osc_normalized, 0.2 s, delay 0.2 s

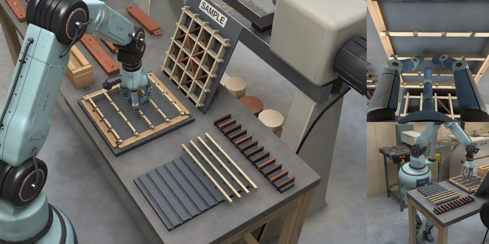R 406 228 70, 1 -2 -100, 51 86 -1, 20, tips 0 -18 146, 15 10 146, -15 9 146. Base. Camera -65 -781 1092, 38 59 -71, 84 -55 -1

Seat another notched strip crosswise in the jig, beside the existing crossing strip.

[0.036, -0.247, -0.001, -0.004, 0.007, -0.223, 0.72, 0.000, 0.000, 0.000, 0.000, 0.000, 0.000, 0.000, 0.000, 0.000, 0.000, 0.000, 0.000]
